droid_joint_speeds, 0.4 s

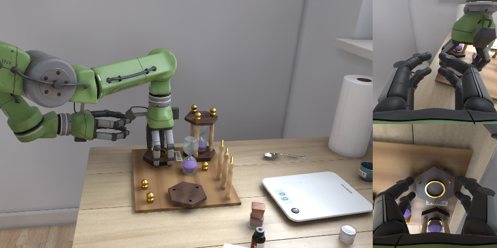R joints -38 24 26 42 143 112 85, 494 126 29, 0 0 -100, -11 99 0, 87, tips 18 -50 147, 18 53 147, -18 53 147, -18 -53 147. L joints -48 -68 62 69 68 76 4, 397 186 93, 93 31 -18, 32 -95 1, 13, tips 18 15 146, 18 -15 146, -18 -15 147, -18 15 147. Torso joints 707. Base. Camera 414 -733 506, 16 90 -41, 99 -16 4

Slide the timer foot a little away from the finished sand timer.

[0.00, 0.01, -0.01, -0.01, 0.01, -0.01, 0.01, 0.37, 0.000, 0.003, 0.001, 0.000, -0.007, 0.000, 0.000, -0.007, 0.000, 0.000, 0.008, 0.000, 0.00, 0.00, 0.00, 0.00, 0.00, 0.00, 0.00, 0.89, 0.000, 0.000, 0.000, 0.000, 0.000, 0.000, 0.000, 0.000, 0.000, 0.000, 0.000, 0.000, 0.000, 0.000, 0.000, 0.000]
